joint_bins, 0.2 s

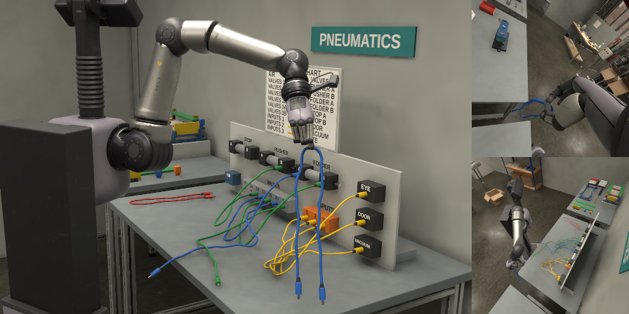R joints 170 4 -78 101 152 60 -83, 110 -571 1242, 10 -18 -98, -93 -37 -3, 0, tips 14 31 91, 16 44 93, 6 38 52, -8 36 46. Torso joints 826. Base. Camera -939 -1006 1488, 84 49 -23, 51 -86 1

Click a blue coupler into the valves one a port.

127 127 128 125 130 132 126 1 127 123 133 127 132 133 128 128 127 128 129 127 128 128 128 128
